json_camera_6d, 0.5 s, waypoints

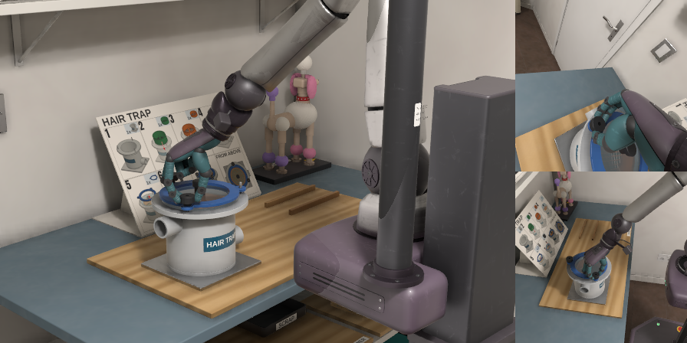R -136 47 1513, 0 96 29, -99 -3 12, 21, tips 13 28 124, 24 64 125, 6 63 124, -11 43 56, -22 42 51. Base. Camera 685, 0 -96 -29
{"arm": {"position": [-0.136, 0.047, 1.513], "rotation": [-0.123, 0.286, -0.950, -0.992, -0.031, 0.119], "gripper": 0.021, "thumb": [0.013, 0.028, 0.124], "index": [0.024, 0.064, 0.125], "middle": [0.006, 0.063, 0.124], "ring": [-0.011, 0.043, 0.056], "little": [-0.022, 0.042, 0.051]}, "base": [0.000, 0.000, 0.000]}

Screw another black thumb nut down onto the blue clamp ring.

{"arm": {"position": [-0.137, 0.048, 1.511], "rotation": [-0.492, 0.252, -0.833, -0.870, -0.143, 0.471], "gripper": 0.007, "thumb": [0.019, 0.040, 0.121], "index": [0.023, 0.059, 0.124], "middle": [0.006, 0.061, 0.123], "ring": [-0.010, 0.043, 0.056], "little": [-0.021, 0.042, 0.051]}, "base": [0.000, 0.000, 0.000]}
